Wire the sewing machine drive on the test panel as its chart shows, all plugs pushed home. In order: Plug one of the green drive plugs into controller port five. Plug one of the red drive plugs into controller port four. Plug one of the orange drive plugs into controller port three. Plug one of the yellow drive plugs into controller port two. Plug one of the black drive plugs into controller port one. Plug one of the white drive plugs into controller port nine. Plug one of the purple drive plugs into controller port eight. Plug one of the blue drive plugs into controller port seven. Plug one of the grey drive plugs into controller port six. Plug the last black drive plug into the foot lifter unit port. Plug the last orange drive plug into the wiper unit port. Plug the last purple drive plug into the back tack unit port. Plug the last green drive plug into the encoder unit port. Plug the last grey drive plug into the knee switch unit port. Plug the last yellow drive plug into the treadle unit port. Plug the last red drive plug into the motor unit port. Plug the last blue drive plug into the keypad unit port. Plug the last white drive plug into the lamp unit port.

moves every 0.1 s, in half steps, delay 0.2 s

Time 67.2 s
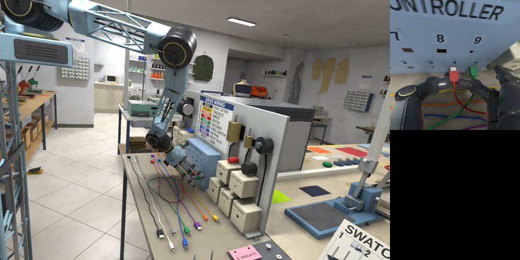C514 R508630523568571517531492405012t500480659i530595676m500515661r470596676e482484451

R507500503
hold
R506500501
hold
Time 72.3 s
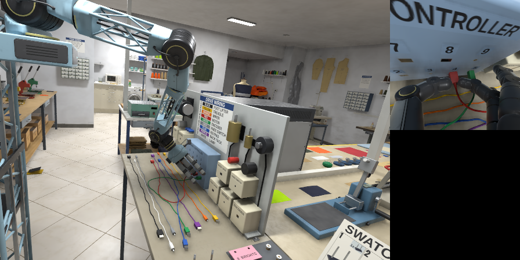C514 R512629524571570499522477405011t500482656i530594676m500516663r470595677e482484464

Rt500500499m500499500
Rt500499500m500501500
Rt500499500
Rt500499500m500502500
R498500501t500498500m500502500
Rt500494500i500502499m500506499r500502499
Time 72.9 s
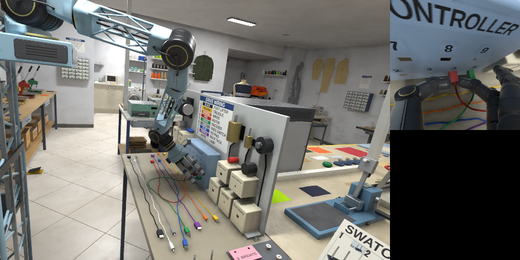C514 R511629524571570499522477405013t500481656i530594676m500517663r470595677e482484464

Rt500491501i500515492m500509498r500516491
Rt500491501i500520489m500508498r500522487
Rt500495501m500504498r500522486
Rt500499501i500515490r500515489
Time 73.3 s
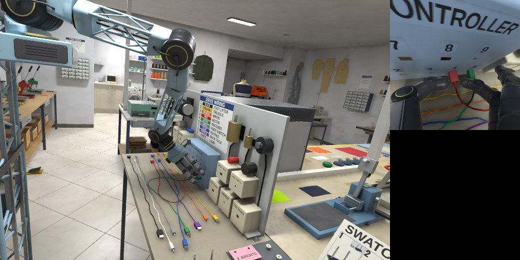C514 R511629524571570499522477405025t500475657i530601673m500523662r470602673e482484464

Ri500512491r500510492
Ri500510492
hold
Rr500501499
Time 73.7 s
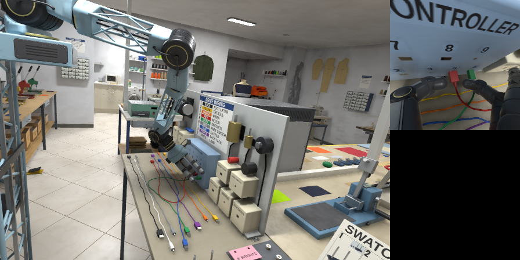C514 R511629524571570499522477405030t500472658i530621661m500526661r470622659e482484464

R500498497
R496492498
R490480500
R477466509
R463454521
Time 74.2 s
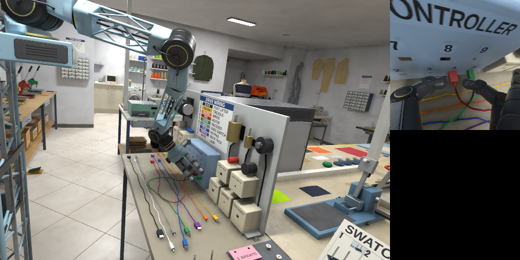C514 R511629524571570499522477405030t500473658i530624657m500526661r470624658e482483464

R446448535
R431448548
R418454557501502504500e497490538
R409468558500502510500
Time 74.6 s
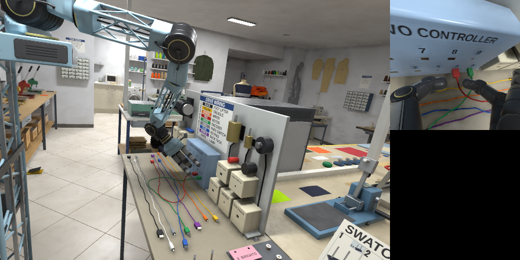C514 R504620527571571499522477405030t500473658i530624657m500526661r470624657e483478466

R407482562500502514500
R414492572501504516500
R426500586501504516500e489522554
R436506598503504518500
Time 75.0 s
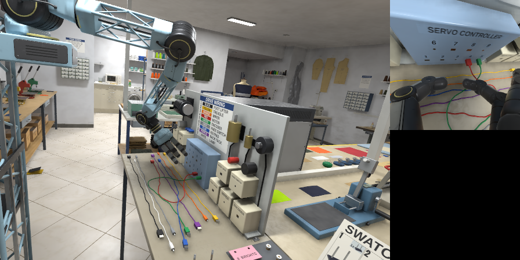C514 R486613539567574499523479405030t500473658i530624657m500526661r470624657e482476474

R444508602502502520500
R449508606502502520500
R455508607502502520500e481522560
R455510607504504519500e478530556
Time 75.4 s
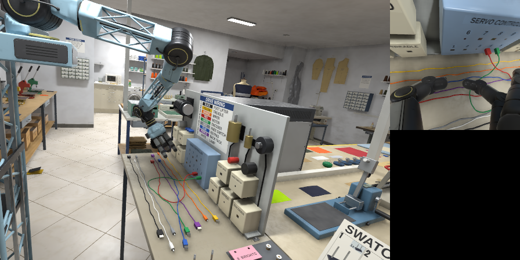C514 R472614558557582498522483404030t500473658i530624657m500526661r470624657e480481486

R455508604504504519500e477530555
R457508606504502519500e476526556
R458512605504502519500e473530555
R461518605504502519500e468534559
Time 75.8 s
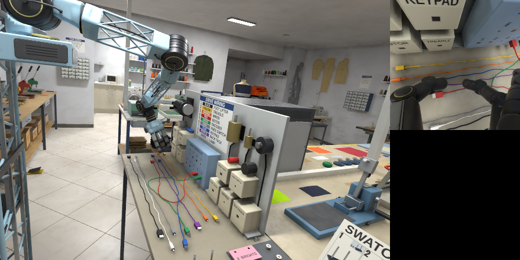C514 R463616579546589498522487403030t500473658i530624657m500526661r470624657e475486499

R464528606504502519500e461542563
R473540602504502517500e457548561
R481548591505502514500e456552555
R490550577502500510500e457550547
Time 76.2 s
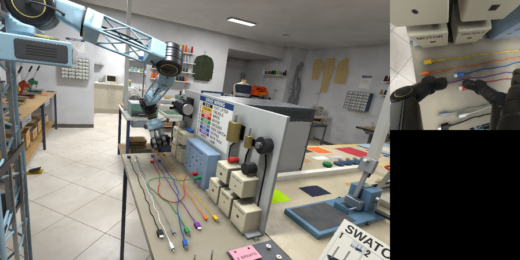C514 R454620601534594498521491403030t500473658i530624657m500526661r470624657e468492511

R495544559503500508500
R497532541503500505500
R499518523504500502500
R500506507
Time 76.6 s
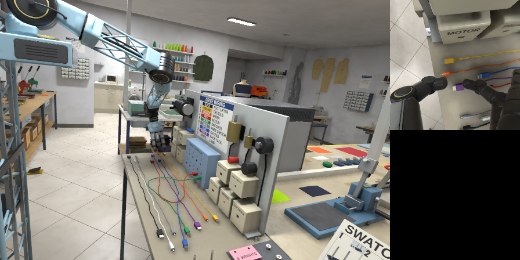C514 R451630617526597499521493402030t500473658i530624657m500526661r470624657e459502522

hold
R500498500
R500500500
R500502500
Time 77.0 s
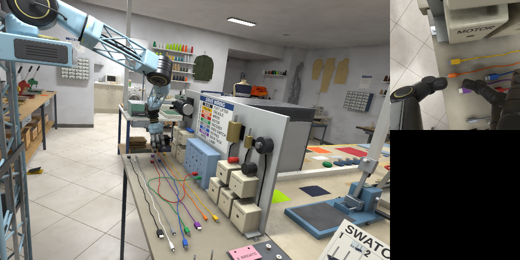C514 R451632620525597500521495402030t500473658i530624657m500526661r470624657e457504524

R503514500
R506530501
R507542503
R504544502
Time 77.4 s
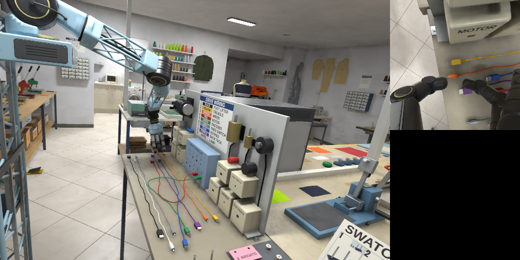C514 R451634620525597500521495402030t500473658i530624657m500526661r470624657e457505524

R503538500
R502528499
R502516499
hold
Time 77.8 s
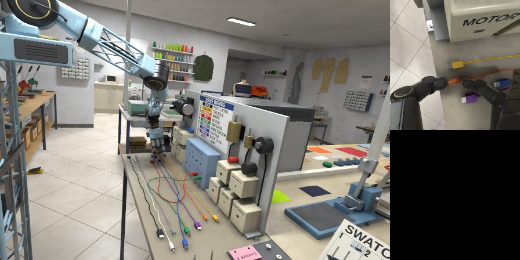C514 R452642621525597500521495402030t500473658i530624657m500526661r470624657e454510526

hold
hold
Rm500500499
Rt500501500m500498499
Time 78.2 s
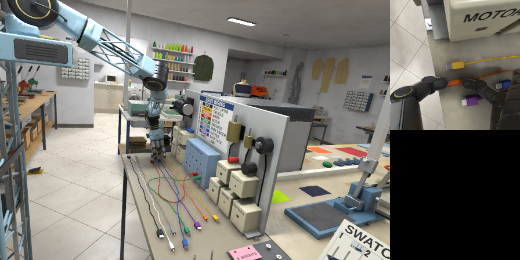C514 R452643621525597500521495402030t500473658i530624657m500526661r470624657e453511526

R497500500t500505500m500495500
R496500501
Rm500495500
Rt500499500m500495500
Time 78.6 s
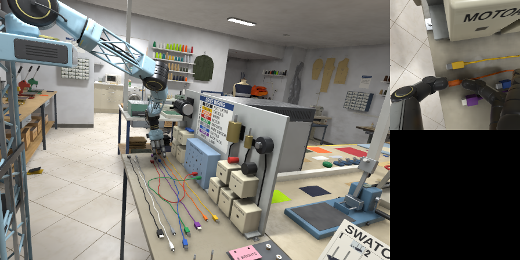C514 R452643621525597500521495402025t500475658i530624657m500523660r470624657e453511526

Rt500498500m500495500
Rm500495500
Rt500502499i500499500m500499499r500499500
R500500500t500504498i500496504m500497498r500496504
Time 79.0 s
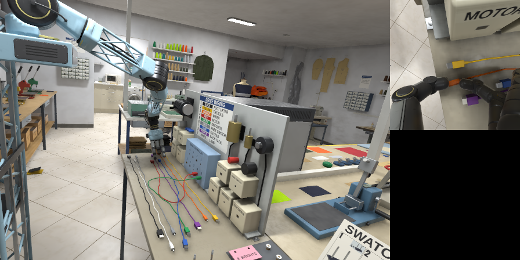C514 R452643621525597500521495402021t500475658i530624657m500519660r470624657e453511526

R500494500497500500500t500506497i500493506m500495497r500493506
R501486502493500497500i500492506r500492506
R501478502489500495500t500506498i500491507m500493497r500492506
R503476500488500494500i500493505r500492506
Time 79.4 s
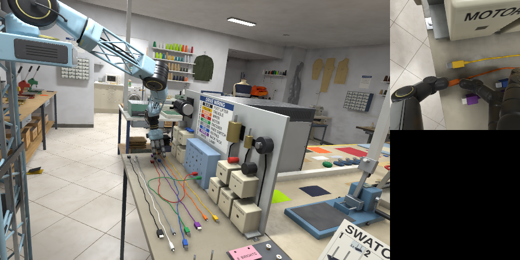C514 R452642621525597499521494402020t500475658i530620661m500519660r470620661e453511527

R502478499489500495500i500497502r500492505
R500482500492500496500i500499501m500492496r500492505
R500488500r500492505
R500496500497500500500r500492505
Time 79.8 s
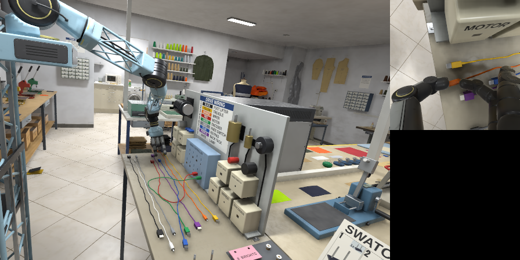C514 R452638621528596492521486403020t500476658i530607671m500519660r470610668e451508531

Ri500501499r500492505
R497500500r500493504
hold
R496498498500498500500i500497502
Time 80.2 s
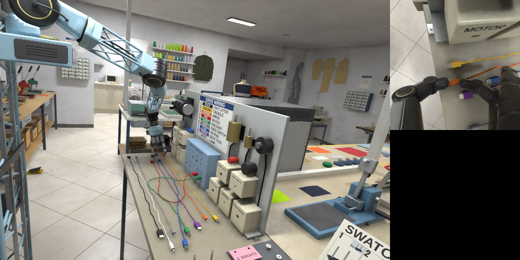C514 R452637621529595491520484403020t500476658i530608670m500519660r470601674e450507532

R495500493500494500500
R493500486498490501500
R489500481497484500500
R484498477497480500500
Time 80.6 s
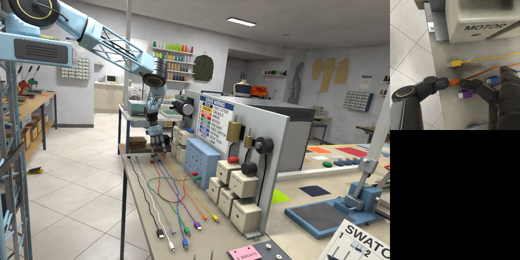C514 R451637620529595491523484404020t500476658i530606672m500519660r470598675e451507532

R479500473497478500500e516494481
R478500472496476501500
R477500470496474501500
R477498470497474500500
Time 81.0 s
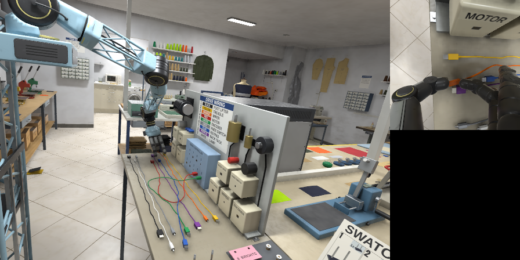C514 R448637615531595494536482408020t500476658i530605672m500519660r470598675e453505529

R477500470497474500500
R477500470494474499500
R477500467494474499500
R477498470496472498500
